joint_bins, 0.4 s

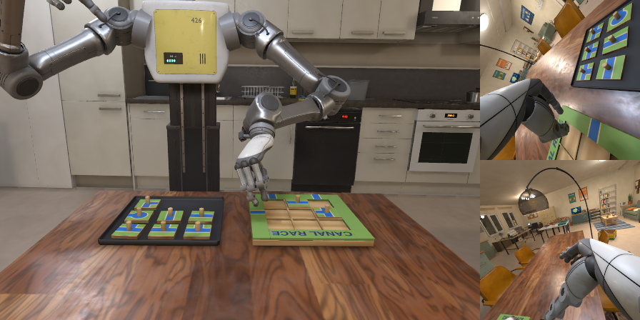R joints 40 44 3 120 -119 80 -112, 594 -149 493, 22 75 -62, 98 -18 13, 104, tips 9 -10 133, 25 112 135, 7 113 135, -11 113 131. L joints 31 48 -59 107 10 -55 31, 637 220 79, 27 27 -92, -79 61 -5, 11, tips 15 -31 134, 17 -70 136, 7 -47 80, -11 -44 71. Torso joints 794. Camera 1333 139 351, -97 5 -25, 5 100 1

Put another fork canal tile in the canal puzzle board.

128 128 128 128 128 128 128 255 128 128 128 128 128 128 128 128 128 128 128 128 156 106 104 108 150 153 97 27 128 128 128 128 128 128 128 128 128 128 128 128 128
